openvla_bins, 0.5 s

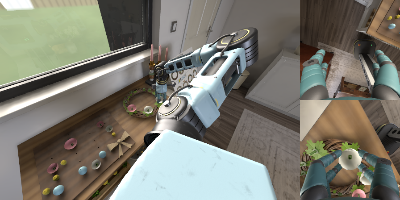R 68 -10 702, 0 70 71, 14 70 -70, 36, tips 19 -26 131, 19 26 131, -19 26 131, -19 -27 130. L -391 386 38, 0 70 71, 39 -65 65, 112, tips 19 66 131, 19 -66 131, -19 -66 131, -19 66 131. Base. Head -67 45. Camera 581, 0 -70 -71

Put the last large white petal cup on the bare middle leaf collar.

128 137 137 128 128 128 48 128 128 128 128 128 128 128 128 128 128 128 128 128 128 128 128 128 128 255 128 128 128 128 128 128 128 128 128 128 128 128 128 128 128 128 128
